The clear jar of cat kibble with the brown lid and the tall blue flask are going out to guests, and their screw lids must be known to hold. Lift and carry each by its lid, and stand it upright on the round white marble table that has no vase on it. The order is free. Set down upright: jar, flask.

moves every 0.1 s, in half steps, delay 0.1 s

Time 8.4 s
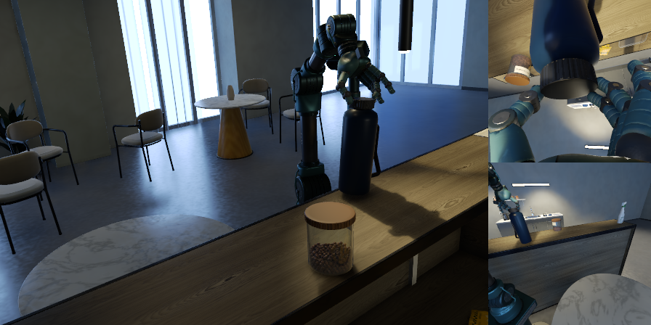C518 R585556557513583446597500523061t500457644i535577645m512540647r488532646l465577645

hold
hold
hold
hold
hold
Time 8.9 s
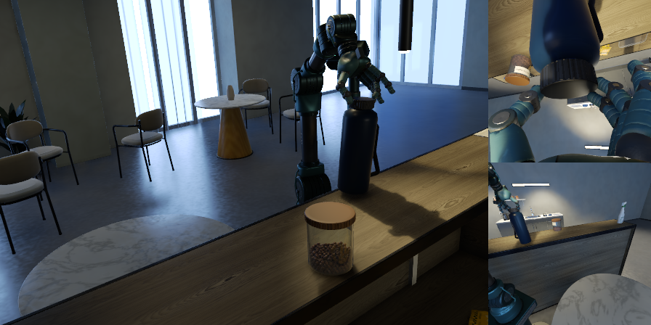C518 R585556557513583446597500523061t500457644i535577645m512540647r488532646l465577645

hold
hold
hold
hold
hold
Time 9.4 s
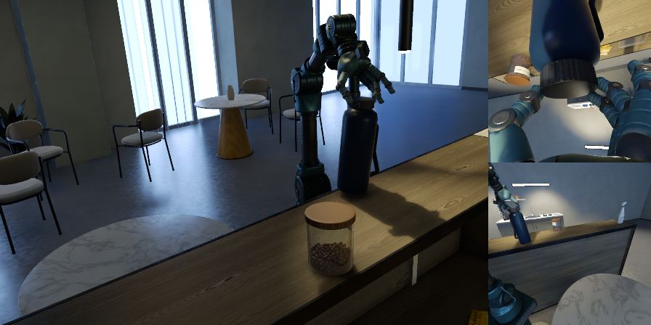C518 R585556557513583446597500523061t500457644i535577645m512540647r488532646l465577645

hold
hold
hold
hold
hold
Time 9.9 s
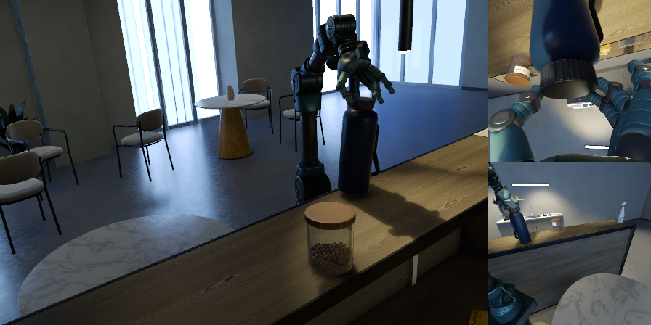C518 R585556557513583446597500523061t500457644i535577645m512540647r488532646l465577645

R494494501499502502500
R478488496499506502500
R455482494500512503500
R429476493502520501500
R407474492502526501500
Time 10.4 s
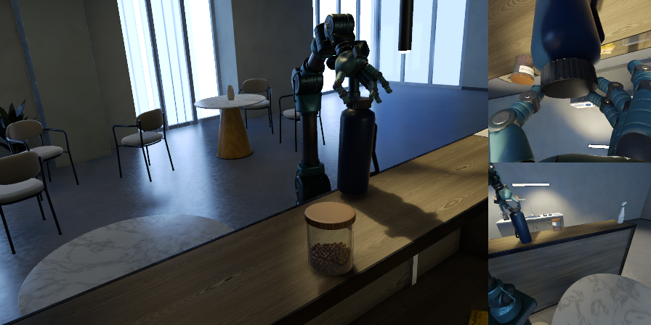C518 R581555557510583445598500519061t500457644i535577645m512540647r488532646l465577645

R393474494499528502500
R385476496500532503500
R383480502500532503500
R380488502500534503500
R381494508499532502500
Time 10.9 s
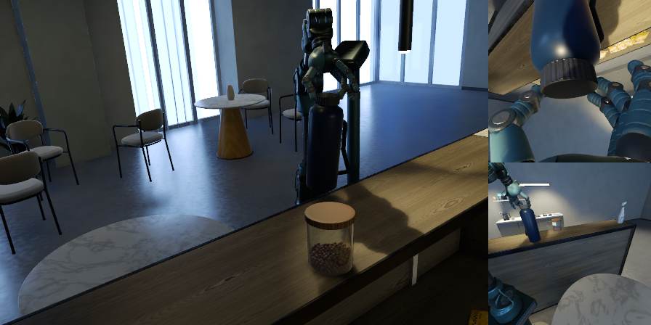C518 R555551555497583444600500494061t500457644i535577645m512540647r488532646l465577645

R381502508500532503500m500473494r500486498
R384508510500532503500
R381516511502532501500
R386524514500530500500
R389532517500528500500
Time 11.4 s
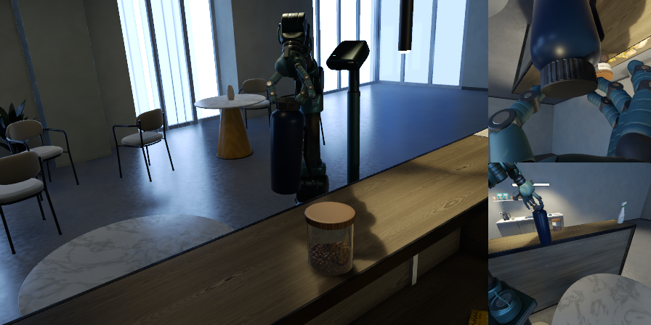C518 R526553557481583447594500466061t500457644i535577645m512540647r488532646l465577645

R392538520500528503500
R393544522500526503500
R397550527500524503500
R402556530500524503500
R405564535502524501500
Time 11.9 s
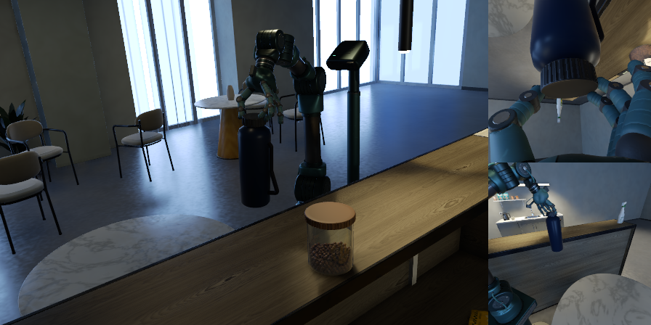C518 R500565561470583453584499446061t500457644i535577645m512540647r488532646l465577645

R413568536502522501500
R420570536502520501500
R426572538500520503500
R431576541500520503500
R434578546502518501500
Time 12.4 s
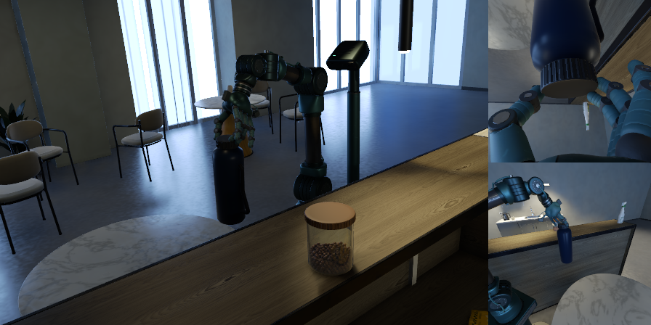C518 R478584569462583459572499431061t500457644i535577645m512540647r488532646l465577645

R438578549502518501500
R441578551502518501500
R446578555502518501500
R448580559502518501500
R453578562502518501500
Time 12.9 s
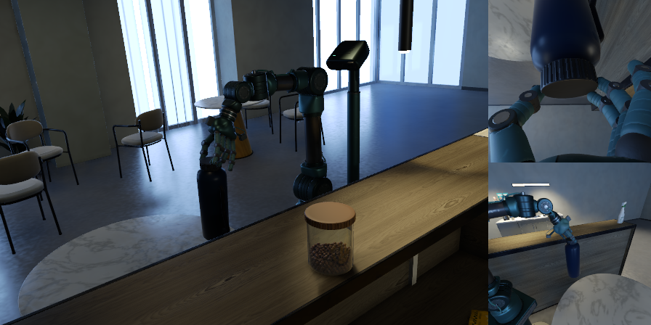C518 R462605582455583466560499420061t500457644i535577645m512540647r488532646l465577645

R454576563502518501500
R456576567502520501500
R459576567502520501500
R464576570503520500500
R465574573503518500500
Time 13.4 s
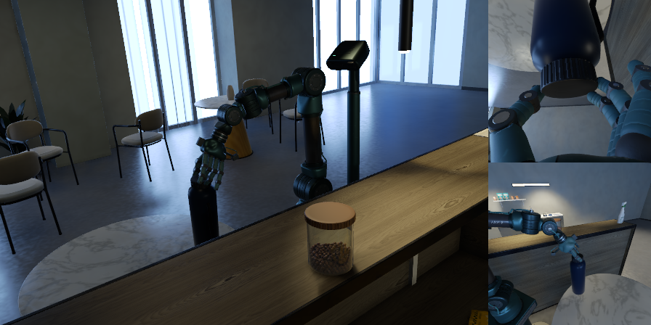C518 R450626598450582473546500411061t500457644i535577645m512540647r488532646l465577645

R466572574502518501500
R469574571502518501500
R474572563502516501500
R480570552501514498500
R489556532
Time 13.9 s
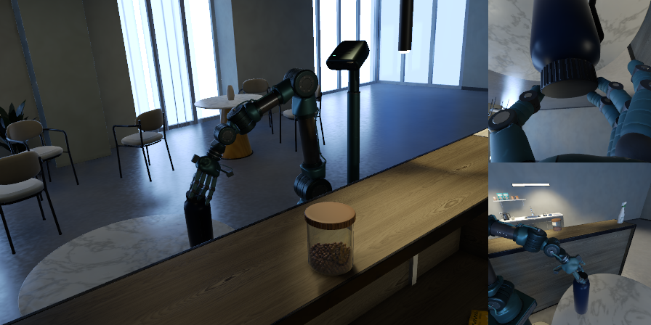C518 R441647616446582482532500405061t500457644i535577645m512540647r488532646l465577645

R498540513
R504524501502500501500
R504526501
R504528501t500527495m500475495r500483497
hold
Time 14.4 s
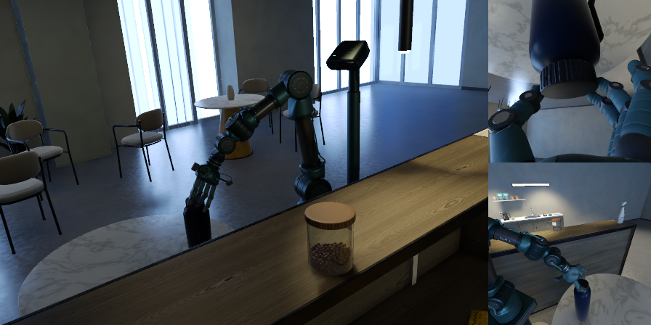C518 R440655620444581483528499404060t500458644i535577645m512540647r488533645l465577645

hold
hold
R504518505504500495500
R503512510502500494500
R499506514501500496500
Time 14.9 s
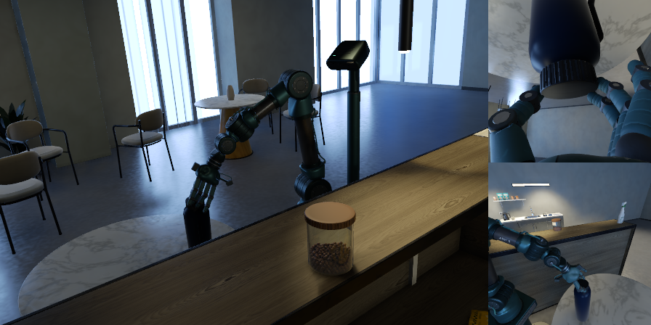C518 R440655621445581482528498404060t500458644i535577645m512540647r488532645l465577645

R499502519498500496500
R499502522495500496500
R499500519497500498500
R498500513498500499500
R497500510498500499500
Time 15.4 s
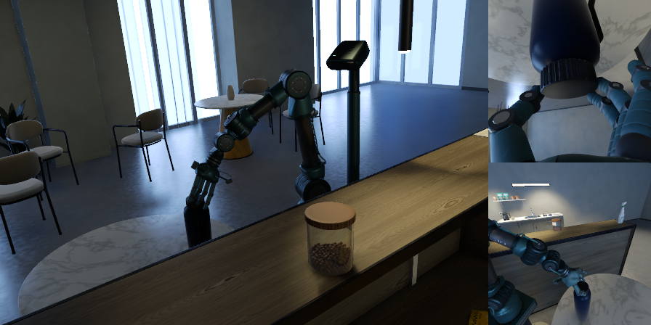C518 R439655625446582478528493404060t500458644i535577645m512540647r488532646l465577645

hold
R500498503
hold
hold
R502496501499500502500
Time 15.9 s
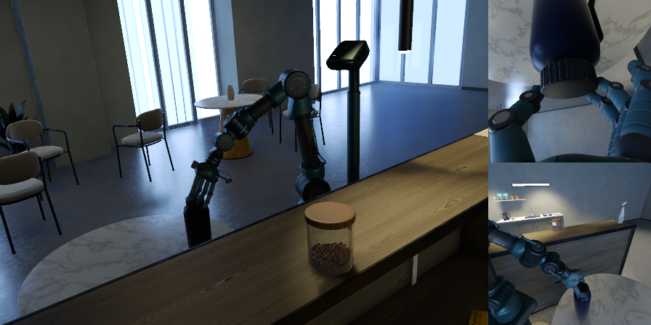C518 R439655627447581477528491404060t500458644i535577645m512540647r488533646l465577645

hold
R500494500502500501500
hold
hold
hold
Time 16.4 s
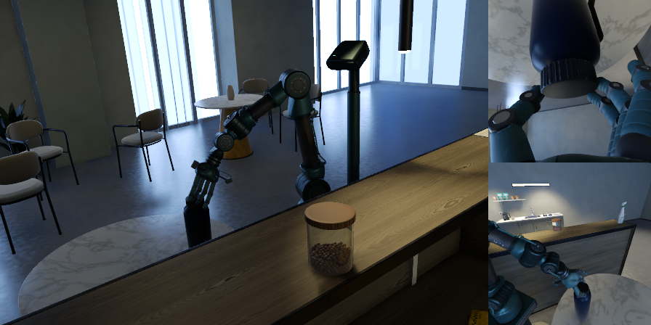C518 R439655627446581477528491404060t500458644i535577645m512540647r488532646l465577645

R500500500501500498500t500521497m500479497r500486497
R500502500t500508499m500492499r500495499
R502504501504500498500t500499500m500501500r500501500
hold
Rt500499500m500501500r500501500
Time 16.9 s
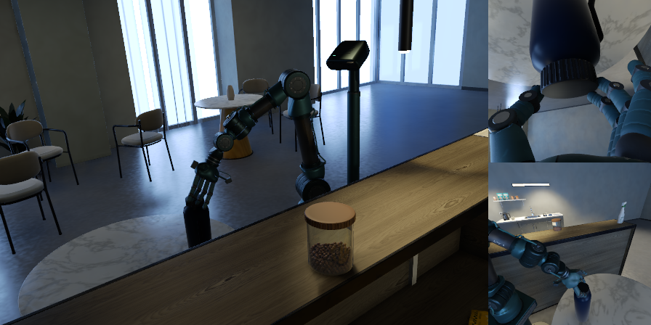C518 R439655627446581477528491404062t500457644i535577645m512541647r488533646l465577645

R503504500501498498500r500502500
Rt500498500m500502500r500504501
Rt500494500i500507497m500506500r500511501l500507497
Rt500489500i500516491m500511499r500521500l500516491
Rt500488500i500517491m500512499r500527499l500517491
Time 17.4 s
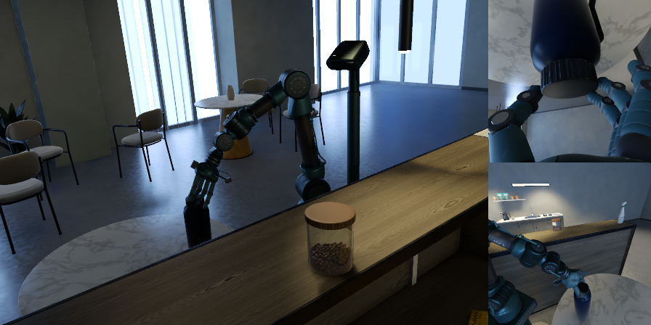C518 R439655627447582477528492404066t500454644i535578645m512544647r488534646l465578645

Rt500488500i500515490m500512499r500530498l500515490
R500504500t500488500i500511492m500511500r500519499l500511492
Rt500489500i500508494m500511500r500508500l500508494
Rt500490500m500511500r500503501
Rt500487500m500511500r500504501
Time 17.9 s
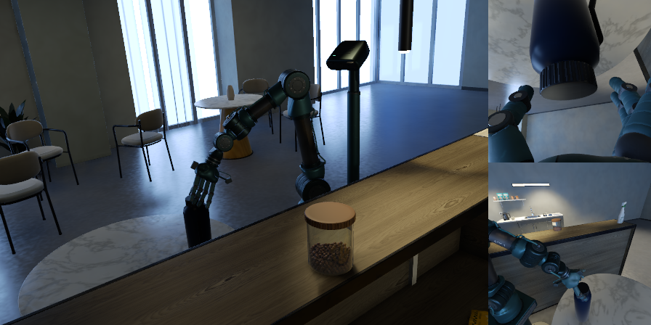C518 R439656627447582477529492405106t500440644i535600632m512562647r488566645l465600632

Rt500487500i500501498m500509500r500507501l500501498
hold
Rt500494500i500503497l500503497
Rr500501500
hold
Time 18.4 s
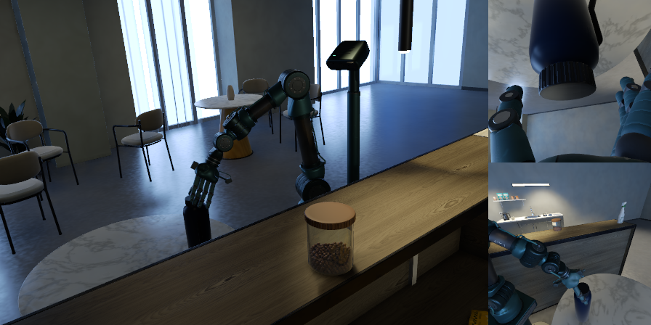C518 R439656627447582477529492405126t500425644i535599632m512574646r488573646l465599632

hold
hold
Ri500504496l500504496
hold
R500498500
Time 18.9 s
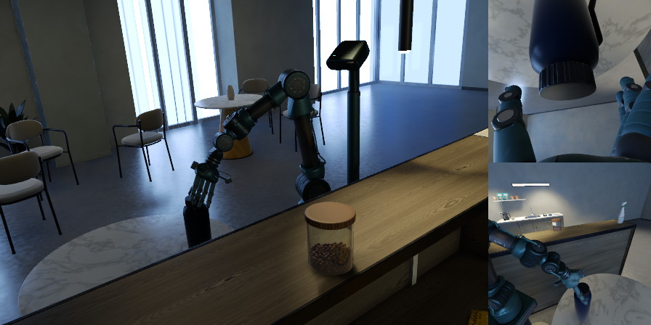C518 R439656627447582477529492404126t500424644i535600631m512574647r488574646l465600631

R506490502
R514478505
R523462509501500498500
R533448506504500495500
R543440482506494492500
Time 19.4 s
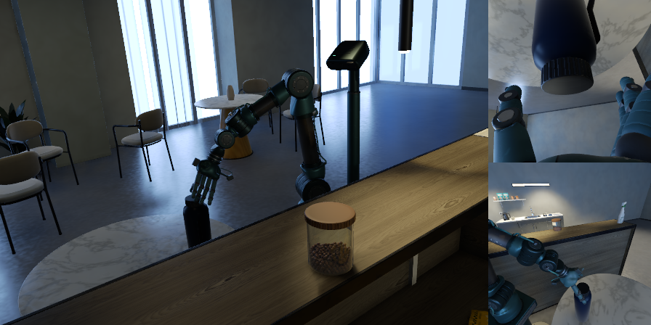C518 R441652628448582478529492404126t500424645i535600631m512574647r488574646l465600631

R550438447507486487500
R552444421508480489500
R550452410507476490500
R551458406505474494500
R551462406502474497500
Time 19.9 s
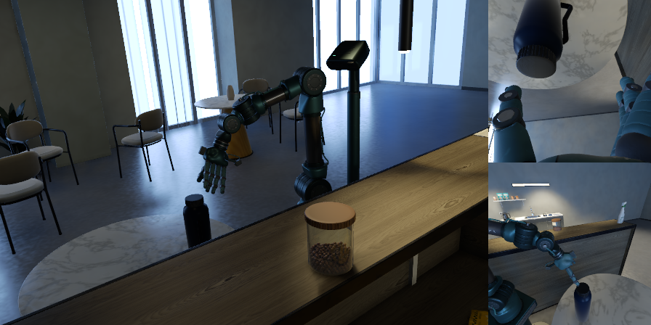C518 R454637614457587477540495408126t500424645i535600631m512574647r488574646l465600631

R553464405501472498500
R553466405501472498500
R553466405501472498500
R554468408501474498500
R557468408500474500500
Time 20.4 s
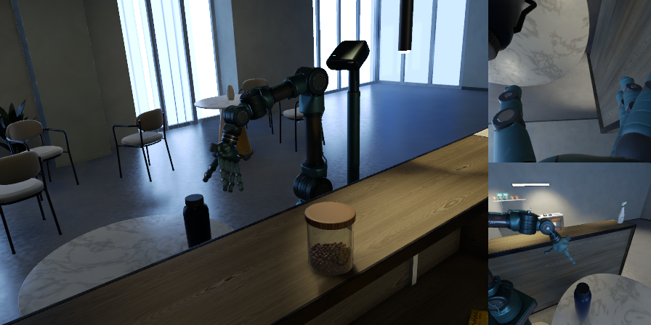C518 R467628590465589470560497420126t500424645i535600631m512574647r488574646l465600631

R558468406500474500500
R559468407500474500500
R558468409497474500500
R560466410497474500500
R560466410499476502500
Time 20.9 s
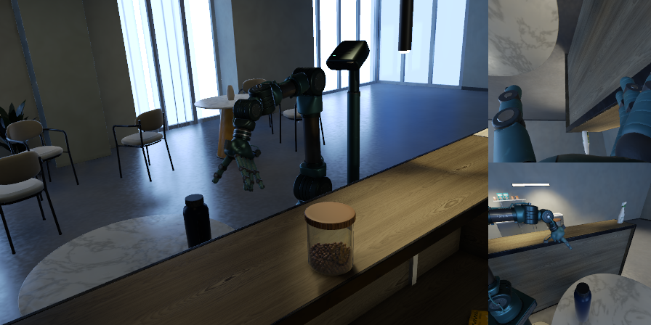C518 R482620566472589463577497436126t500424645i535600631m512574647r488574646l465600631

R560468410499478502500
R560468410497478500500
R560466410497478500500
R560466410497478500500
R560466410496480502500
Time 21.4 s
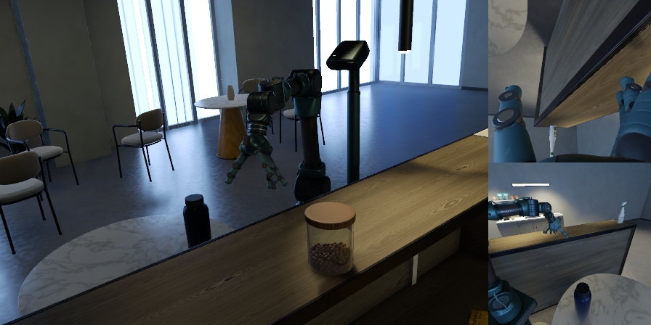C518 R497611543479588458588498452126t500424645i535600631m512574647r488574646l465600631

R559466412496482502500
R559466412496482502500
R560466410494482501500
R558466409493484503500
R558466409493484503500
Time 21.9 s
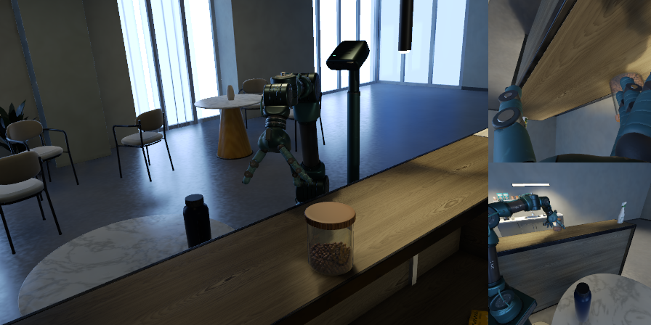C518 R513602519485587453595499467126t500424645i535600631m512574647r488574646l465600631

R558464409493484503500
R558464409492486501500
R559466407492486501500
R557466410492488501500
R557468410492488501500
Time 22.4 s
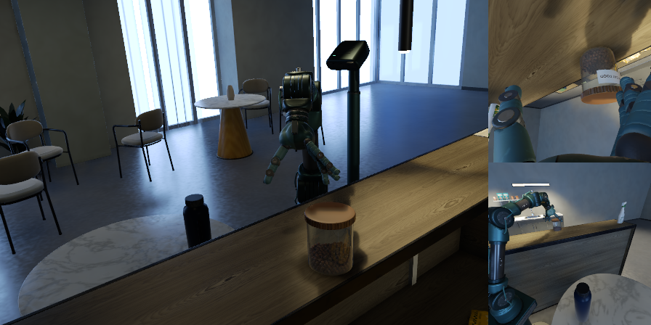C518 R528593496490584446598499480126t500424645i535600631m512574647r488574646l465600631

R558468413490488503500
R549474425490490503500
R538480444492494501500
R521488468
R509496487497498500500
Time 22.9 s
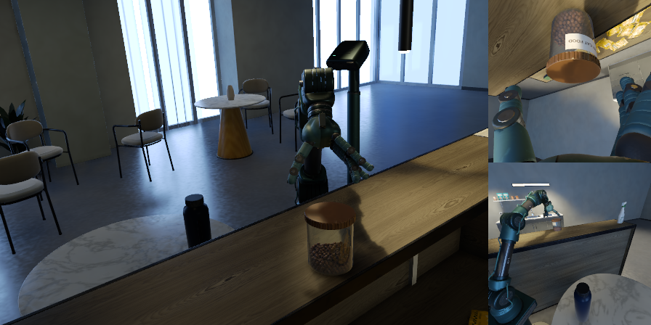C518 R541586476493580440599500488126t500424645i535600631m512574647r488574646l465600631

hold
hold
R497518488
R495538472t500501500i500503498m500498500r500498500l500502498
R494556457t500505500m500495500r500495500
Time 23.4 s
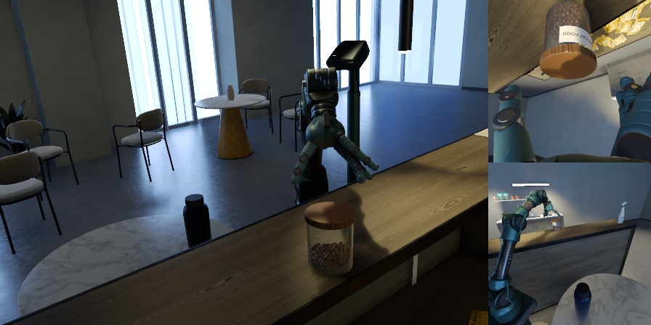C518 R542586473493579439599500489126t500424645i535600631m512574647r488574646l465600631

R496558455r500495500
R495554459m500496500r500495500l500503497
R497540470t500503499m500496500r500495500
R498528479t500503500m500496500r500495500
R499520484t500503500m500496500r500495500
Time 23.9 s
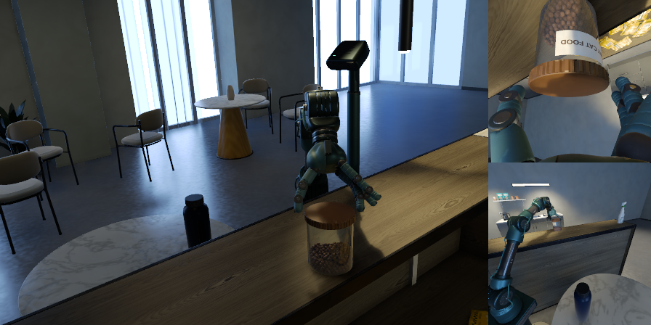C518 R540599463493579439599500489120t500429645i535602629m512568647r488566647l465599632

R500510490t500503500m500496500r500496500
Rt500503500m500496500r500496500
R500500500t500503500m500496500r500496500
Rt500503500m500496500r500495500
Rt500504500m500496500r500501500
Rt500499500m500496500r500501500
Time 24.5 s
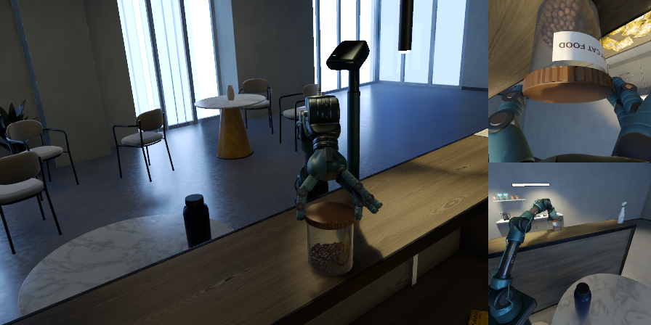C518 R540602461493579439599500489107t500434645i535603629m512559647r488560647l465599632

Rt500501500m500501500r500499500
Rt500511502i500497502m500492501r500490501l500502498
Rt500523502i500494505m500484501r500481501l500499501
Rt500531502i500494505m500476501r500475501l500496503
Ri500494505l500495504
R500496500t500530500i500494505m500475500r500474500l500494504
R500492500i500493505l500494505
R500484500i500493504
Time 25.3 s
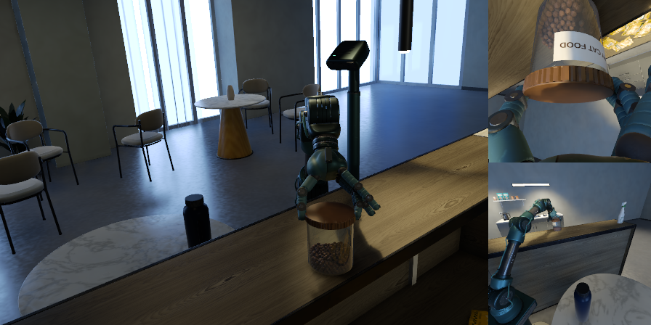C518 R540602461493579439599500489103t500437645i535595635m512558647r488558647l465594637

R500476500i500493504l500494504
R500474500i500493504
R500474503i500493504
R500482503i500493504
R500490500i500493503
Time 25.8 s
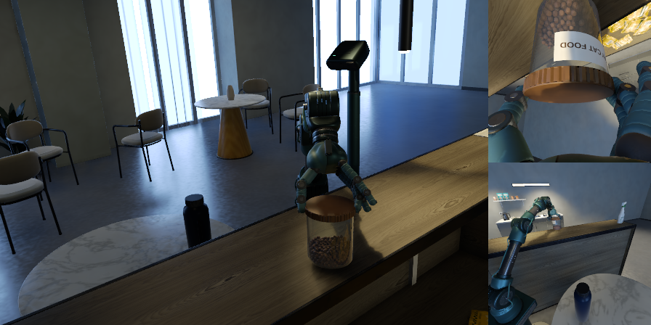C518 R540597461493579439599500489103t500437644i535585642m512558647r488558647l465586642

hold
hold
hold
hold
R483494513500504500500
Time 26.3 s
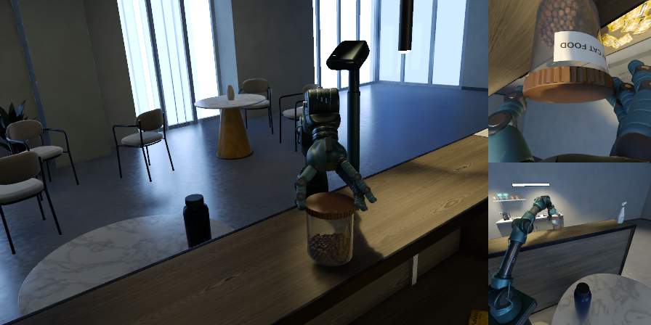C518 R540596461493579439599500489102t500438644i535578645m512558647r488558647l465586642

R463488528500506500500
R438480544500510500500
R423482555500512500500
R412478565500514500500
R406476568500516500500
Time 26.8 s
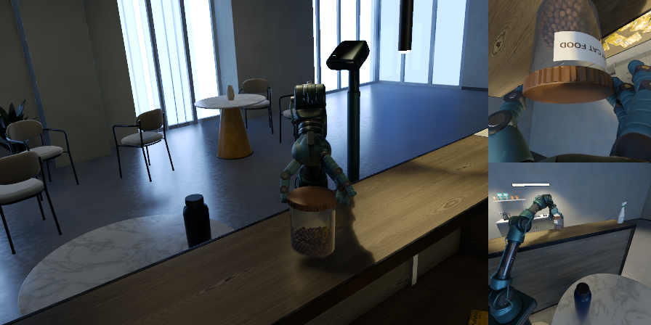C518 R529593469490579439599500483102t500438644i535578645m512558647r488558647l465586642

R408478567500518500500
R406480568500518500500
R406484568500518500500
R405486567500518500500
R408490567502518501500
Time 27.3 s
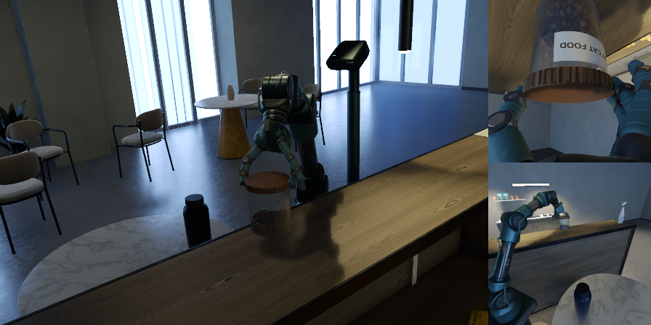C518 R505588486481579441595500469102t500438644i535578645m512558647r488558647l465586642

R406494565502518501500
R405498567500520500500
R403506566500520500500
R406512565502520501500
R406522563502520501500
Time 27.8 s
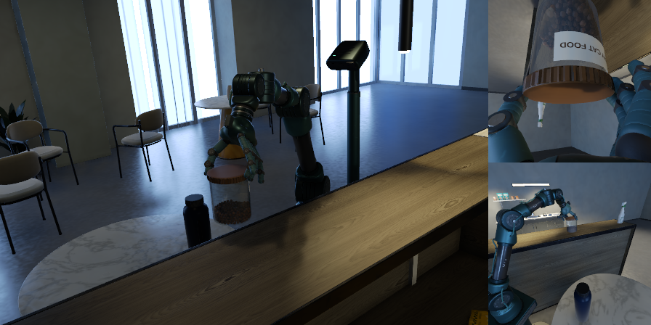C518 R481588504472579445589499453102t500438644i535578645m512558647r488558647l465586642

R407532561500520500500
R409540558500518500500
R410550553500518500500
R415558550502516501500
R418568545502516501500
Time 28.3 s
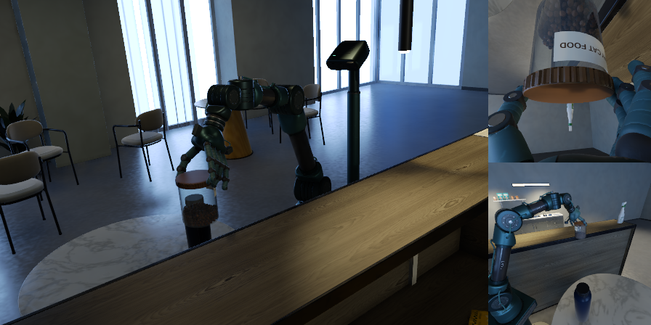C518 R457597519463579451580499440102t500438644i535578645m512558647r488558647l465586642

R421574542500514500500
R426580538500514500500
R427582536499514502500
R432584533500512503500
R431586531500512500500
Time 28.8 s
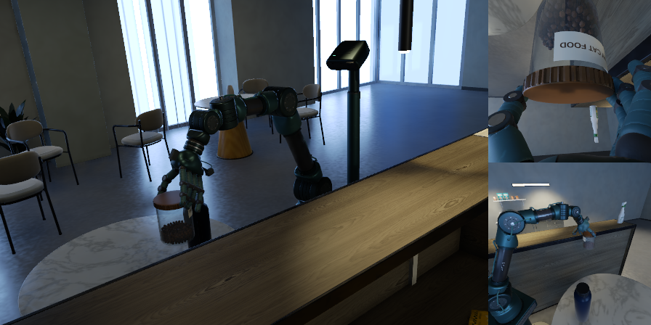C518 R437616530457579456571500430102t500438644i535578645m512558647r488558647l465586642

R432588530500512500500
R432590530500510500500
R435588529500510500500
R433590531500510500500
R432588530500510500500
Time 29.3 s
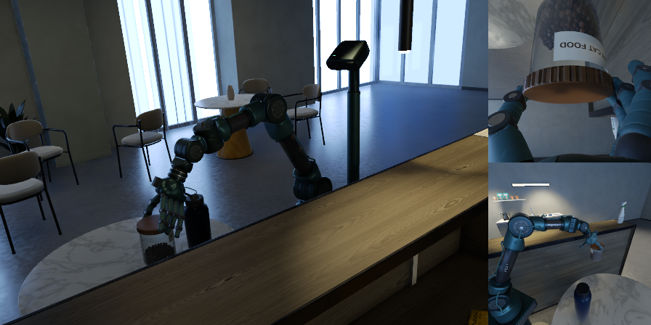C518 R419639538453579460564500423102t500438644i535578645m512558647r488558647l465586642

R431588531502510501500
R432588530502510501500
R432586530500510500500
R431586531500512500500
R429586533500510500500
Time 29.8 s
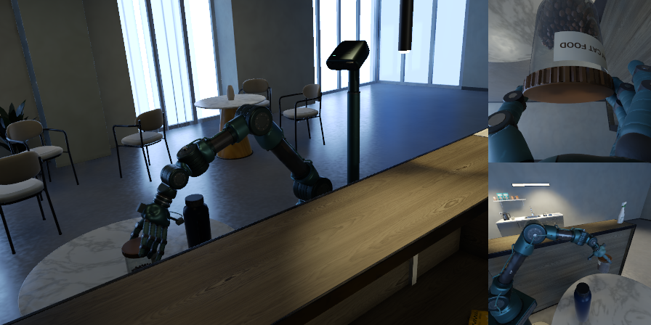C518 R401662545450579465557500418102t500438644i535578645m512558647r488558647l465586642

R429584533499510502500
R431584534499510502500
R440584528500508500500
R451580524500506500500
R471564513
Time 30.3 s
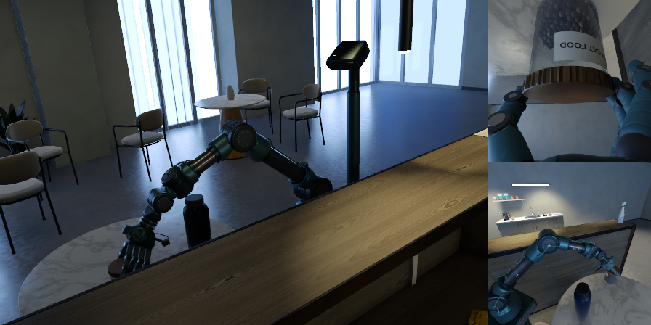C518 R384685554447579469550500413102t500438644i535578645m512558647r488558647l465586642

R489548505
R500532500
R502522501
R502508501
hold
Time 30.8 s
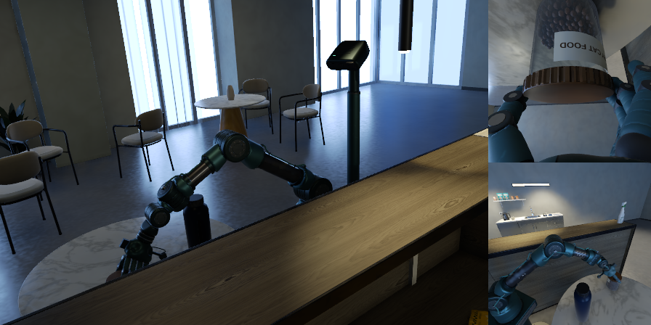C518 R380697556447579470549500413102t500438644i535578645m512558647r488558647l465586642

R500500500
R500500500
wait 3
R500502500
hold
Rt500530501m500476500r500475500
hold
hold
Rt500515502m500488501r500487501
Rt500501500m500500501r500500501
